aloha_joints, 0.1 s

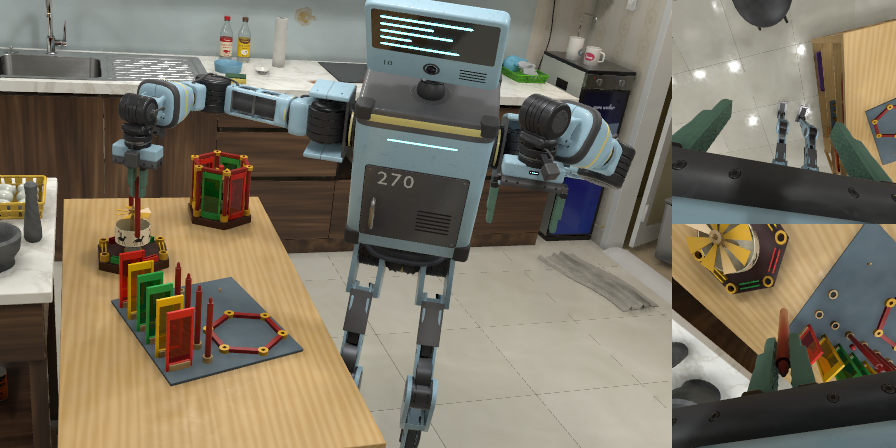R joints 106 107 -84 96 -89 93 -10, 269 -668 263, 1 0 -100, 2 100 0, 13. L joints 125 29 -76 71 -83 115 -134, 549 212 459, 0 0 -100, 0 -100 0, 110. Torso joints 465. Base. Camera 1977 6 1025, -91 -9 -41, -15 98 11
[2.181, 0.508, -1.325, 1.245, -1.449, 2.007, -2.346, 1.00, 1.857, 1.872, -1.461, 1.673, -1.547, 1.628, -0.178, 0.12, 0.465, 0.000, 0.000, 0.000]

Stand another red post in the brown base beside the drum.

[2.179, 0.508, -1.325, 1.244, -1.450, 2.007, -2.347, 1.00, 1.884, 1.920, -1.434, 1.571, -1.563, 1.686, -0.327, 0.06, 0.465, 0.000, 0.000, 0.000]
